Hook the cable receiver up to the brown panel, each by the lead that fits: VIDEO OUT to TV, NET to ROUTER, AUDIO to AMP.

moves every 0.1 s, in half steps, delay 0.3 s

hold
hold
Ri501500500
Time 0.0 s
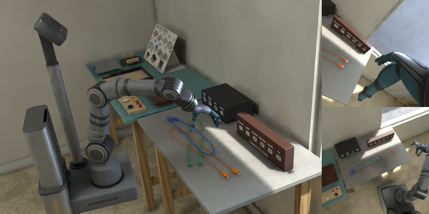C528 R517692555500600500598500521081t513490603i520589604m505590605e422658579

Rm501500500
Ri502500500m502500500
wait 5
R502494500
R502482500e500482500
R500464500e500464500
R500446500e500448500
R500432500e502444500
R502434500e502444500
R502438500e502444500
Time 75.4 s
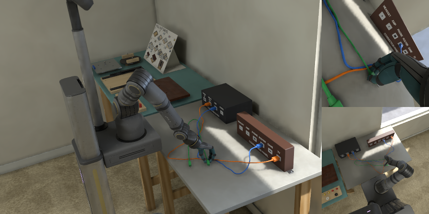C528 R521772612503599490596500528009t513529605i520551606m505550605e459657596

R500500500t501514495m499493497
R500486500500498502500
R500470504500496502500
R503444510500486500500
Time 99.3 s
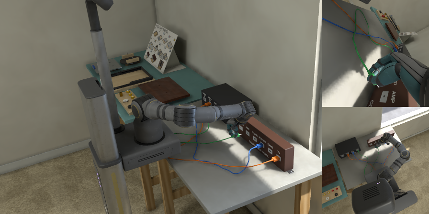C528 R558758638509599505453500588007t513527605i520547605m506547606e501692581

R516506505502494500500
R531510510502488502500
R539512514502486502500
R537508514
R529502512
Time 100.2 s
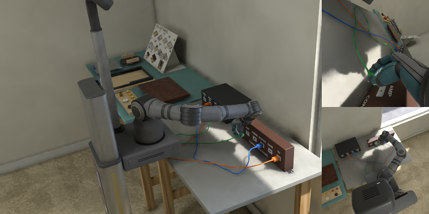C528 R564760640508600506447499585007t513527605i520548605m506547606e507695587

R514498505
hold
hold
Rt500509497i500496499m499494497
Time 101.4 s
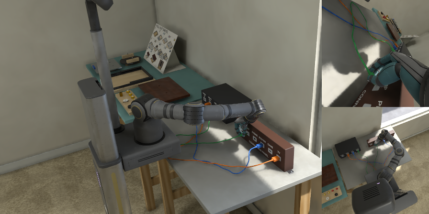C528 R568760642508600506447499585006t513529604i520548605m506547606e510696590

R516498505t503530485i494485493m497483491
R516498505i494484493
R518500505
R520500505500502498500
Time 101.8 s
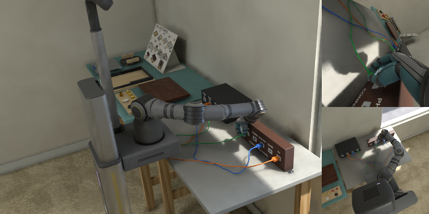C528 R569760642507600506449499586005t514530604i522547605m507547606e511697591

R522500505
R520500505
hold
hold
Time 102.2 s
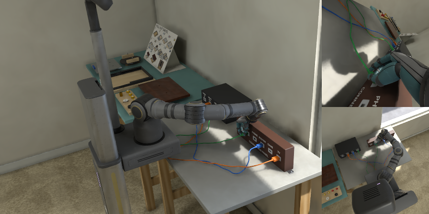C528 R570760642507600506449499586004t515531604i522548606m504548606e512697593

R516500505
hold
hold
R508500504t499521491i493485494m500484492
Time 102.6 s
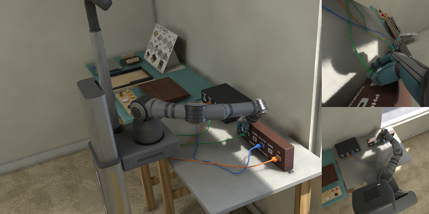C528 R571760642507600506449499586004t517532603i524549606m504548607e513698594

R500500502t498516493i494487495m500487493
R494500500t497512496i495489496m501489495
R490500499t498510497i497490497m503491496e487502479
R488500499t498508497i498491497m501492496e487502481
R490500497t499508498i498493498
Rt501506498i499496499m499494497
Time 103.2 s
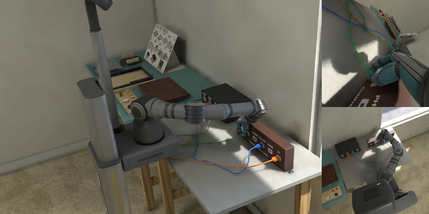C528 R570760642507600506449499586006t516531604i521550606m504548607e512697593

Rt502507498i499497499
Rt503508498
Rt503507498
Ri500498499m500495498
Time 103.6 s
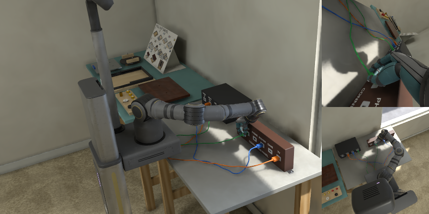C528 R569760642508599506449499586007t513528605i520547606m505547606e510697590

hold
R496498498t501504499i500499500m500497499
R494494498t499500500i499500500m499500500
R492488496t500499500i500501500m500501500
R488480495t500498500i500502500m500502500
R479464491t501498500i500503500m500502500
R467444488t500497500i500503500m500503499
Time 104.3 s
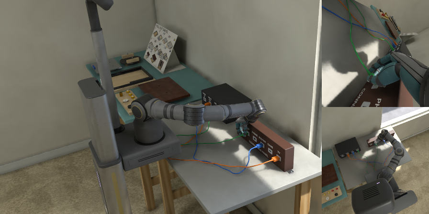C528 R569760642508600506449499586008t513527605i520548606m505548607e510697590

R455430483t500493500i500509500m500509499
R445424479t500488500i500514500m500514499
R438422476t500486500i500516500m500515500
R436424474t500491500
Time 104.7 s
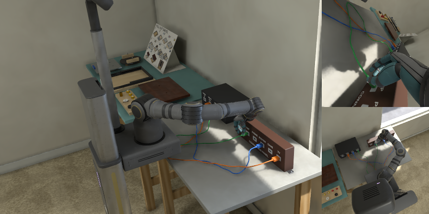C528 R566755641508600506449499586013t513525605i520550606m505550606e508694587

R434426474m501505500
R434430474e438464466
R445444479
R465464488
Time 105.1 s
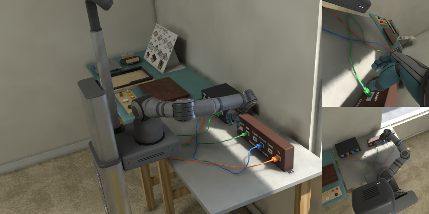C528 R557743637509599506449499586042t513512605i520566606m505566606e499685581

R484484495
hold
hold
hold
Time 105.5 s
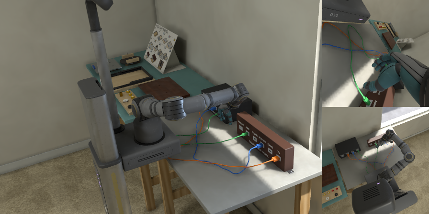C528 R548734634509599506450499586045t513511605i520568606m506567606e490680576

hold
hold
hold
hold
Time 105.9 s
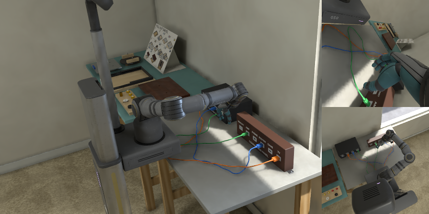C528 R547733634508600506449499586045t513511605i520568606m506567606e490680576

hold
hold
hold
hold
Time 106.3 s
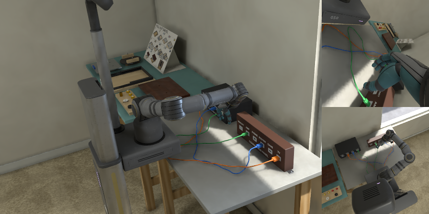C528 R547733634508600506449499586045t513511605i520568606m506567606e490680576

done
